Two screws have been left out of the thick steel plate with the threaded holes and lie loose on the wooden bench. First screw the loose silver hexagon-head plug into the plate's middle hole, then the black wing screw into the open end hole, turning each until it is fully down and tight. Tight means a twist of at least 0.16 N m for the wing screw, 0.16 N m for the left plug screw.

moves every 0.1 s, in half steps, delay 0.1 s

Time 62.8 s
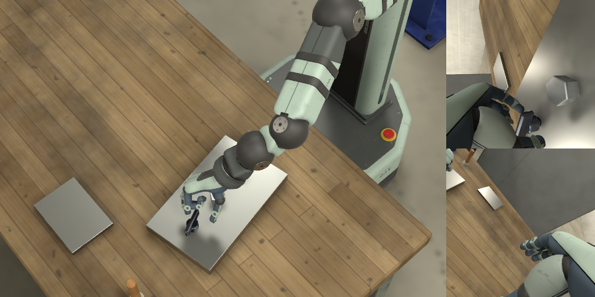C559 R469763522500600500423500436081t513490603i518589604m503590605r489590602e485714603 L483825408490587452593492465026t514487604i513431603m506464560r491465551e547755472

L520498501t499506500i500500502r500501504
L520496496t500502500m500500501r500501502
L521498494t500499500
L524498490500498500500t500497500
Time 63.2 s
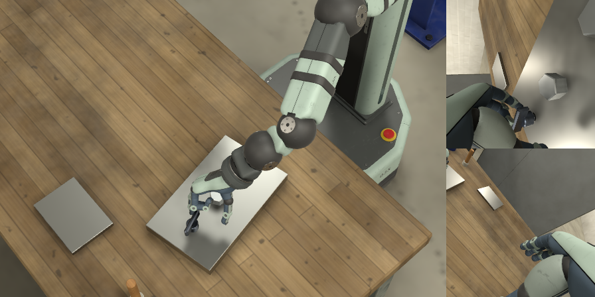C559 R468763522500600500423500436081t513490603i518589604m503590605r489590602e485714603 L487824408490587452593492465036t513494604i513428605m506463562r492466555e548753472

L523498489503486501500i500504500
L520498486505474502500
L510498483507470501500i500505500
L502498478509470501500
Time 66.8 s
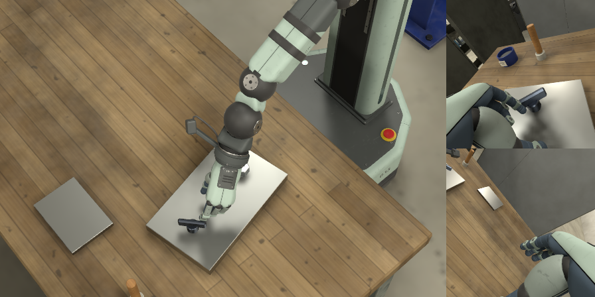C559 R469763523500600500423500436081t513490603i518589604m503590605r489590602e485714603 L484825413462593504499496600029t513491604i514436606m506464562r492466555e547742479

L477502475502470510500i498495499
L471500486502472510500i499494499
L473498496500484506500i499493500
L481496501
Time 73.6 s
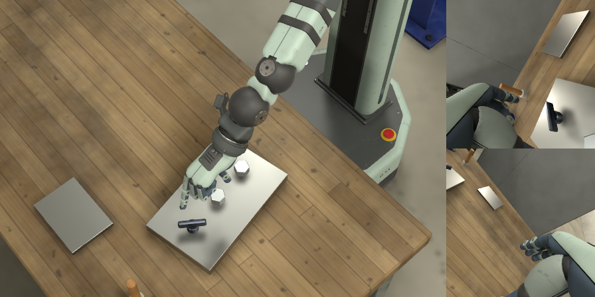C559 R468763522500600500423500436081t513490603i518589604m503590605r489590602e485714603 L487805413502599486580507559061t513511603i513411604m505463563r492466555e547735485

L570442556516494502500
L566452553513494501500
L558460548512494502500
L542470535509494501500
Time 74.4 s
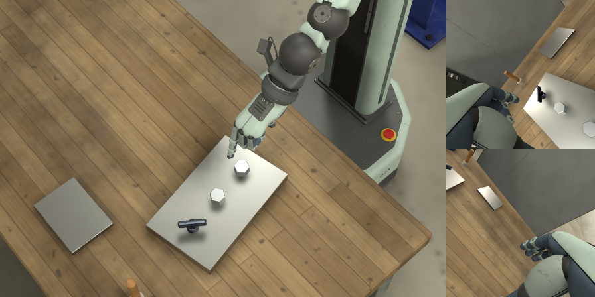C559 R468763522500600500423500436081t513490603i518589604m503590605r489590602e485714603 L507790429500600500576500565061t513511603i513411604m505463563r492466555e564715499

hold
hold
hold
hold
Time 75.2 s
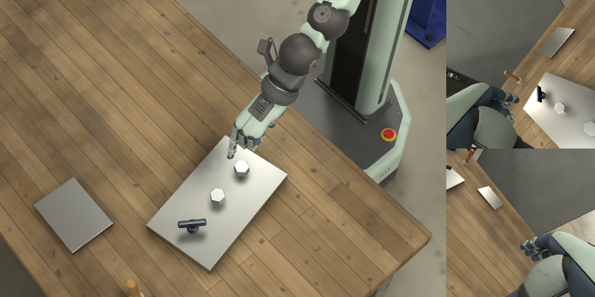C559 R468763522500600500423500436081t513490603i518589604m503590605r489590602e485714603 L507790429500600500576500565061t513511603i513411604m505463563r492466555e564715499

done
